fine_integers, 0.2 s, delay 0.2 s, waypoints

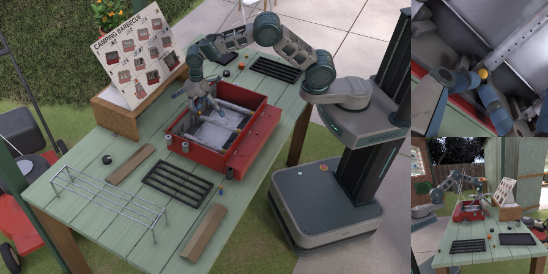R 662 -208 108, 0 1 -100, 73 69 0, 4, tips 0 -12 157, 123 0 139, 0 11 157, -124 0 138. Base. Camera 951 957 1167, -19 -67 -72, -96 28 -1
66178,-20805,10750,-12377,-28819,-59,414,0,-1170,15722,12342,0,13863,0,1144,15733,-12391,0,13825,0,0,0

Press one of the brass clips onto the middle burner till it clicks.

66182,-20804,9937,-12414,-28882,4,0,0,152,15150,12068,0,14039,0,-664,14857,-12278,0,13969,7,0,-5
